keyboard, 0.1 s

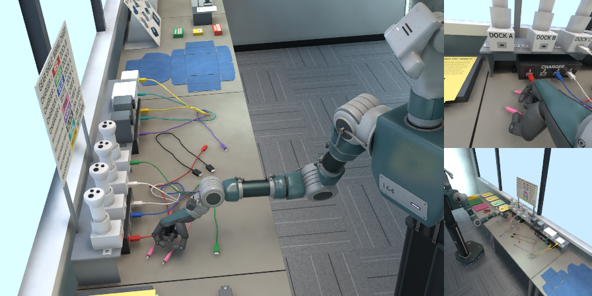R -217 1139 1127, -18 86 -48, -93 0 36, 13, tips 17 27 106, 17 67 108, 6 43 74, -10 40 66, -21 39 59. Base. Camera 1168, -3 57 82, 100 5 0

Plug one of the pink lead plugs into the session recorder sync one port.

> f1
